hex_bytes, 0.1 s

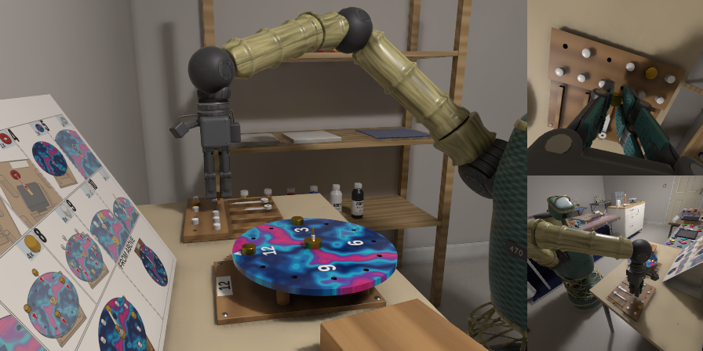R -97 220 759, 0 100 1, -15 0 99, 15. Camera 284, -1 25 97, 100 2 0

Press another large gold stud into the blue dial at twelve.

76472A787800800800E7C
